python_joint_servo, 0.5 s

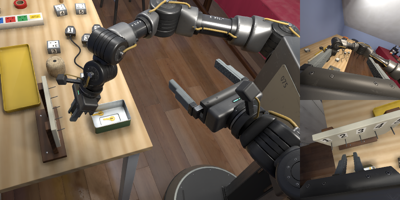R joints 91 14 -88 68 -70 -16 -57, 714 -100 154, 43 13 -89, 30 -95 0, 21. L joints 120 44 -80 144 -34 -25 -36, 409 20 503, 47 -87 -14, -87 -49 9, 110. Torso joints 710. Camera 573 389 890, -12 -61 -79, -99 3 13
right.servo_j([1.586, 0.243, -1.535, 1.183, -1.227, -0.275, -0.992])
right.gripper.move(0.021)
left.servo_j([2.097, 0.768, -1.391, 2.510, -0.596, -0.431, -0.633])
left.gripper.move(0.110)
torso.move(0.710)

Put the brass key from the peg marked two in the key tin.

right.servo_j([1.696, 0.419, -1.759, 1.696, -1.257, -0.276, -0.433])
right.gripper.move(0.018)
left.servo_j([2.095, 0.768, -1.392, 2.508, -0.595, -0.431, -0.635])
